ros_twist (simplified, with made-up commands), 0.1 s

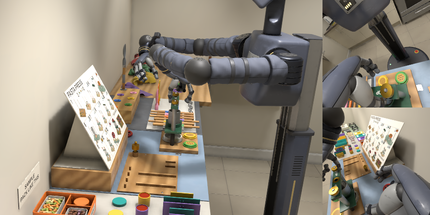R 502 -244 1057, -42 53 -73, 78 62 0, 62, tips 14 8 124, 24 85 125, 6 85 125, -10 40 66, -22 39 60. L 397 -37 1016, 1 0 -100, 99 16 1, 56, tips 12 -8 125, 24 -79 125, 6 -79 125, -10 -40 66, -22 -39 59. Base. Camera 717 1595 1521, -14 -94 -31, -99 13 6

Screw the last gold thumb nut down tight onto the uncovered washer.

right_twist: {linear: {x: 0.000, y: 0.000, z: 0.000}, angular: {x: 0.00, y: 0.00, z: 0.00}}
right_gripper: {position: 0.062}
right_thumb: {thumb_x: 0.000, thumb_y: 0.000, thumb_z: 0.000}
right_index: {index_x: 0.000, index_y: 0.000, index_z: 0.000}
right_middle: {middle_x: 0.000, middle_y: 0.000, middle_z: 0.000}
right_ring: {ring_x: 0.000, ring_y: 0.000, ring_z: 0.000}
right_little: {little_x: 0.000, little_y: 0.000, little_z: 0.000}
left_twist: {linear: {x: 0.049, y: 0.001, z: 0.000}, angular: {x: 0.00, y: 0.00, z: 0.00}}
left_gripper: {position: 0.050}
left_thumb: {thumb_x: 0.016, thumb_y: -0.009, thumb_z: 0.000}
left_index: {index_x: 0.000, index_y: 0.000, index_z: 0.000}
left_middle: {middle_x: 0.000, middle_y: 0.000, middle_z: 0.000}
left_ring: {ring_x: 0.000, ring_y: 0.000, ring_z: 0.000}
left_little: {little_x: 0.000, little_y: 0.000, little_z: 0.000}
cmd_vel: {linear: {x: 0.000, y: 0.000}, angular: {z: 0.00}}
